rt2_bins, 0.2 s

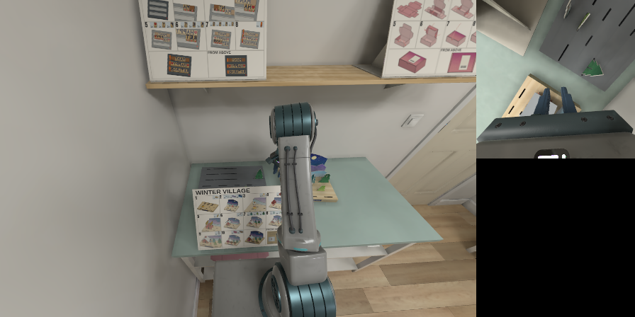R 581 -99 150, 0 0 -100, 81 59 0, 22. Base. Head -3 43. Camera 7 146 811, 73 -4 -68, -5 -100 0

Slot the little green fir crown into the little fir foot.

0 125 165 123 129 128 93 205 128 128 128 128 128
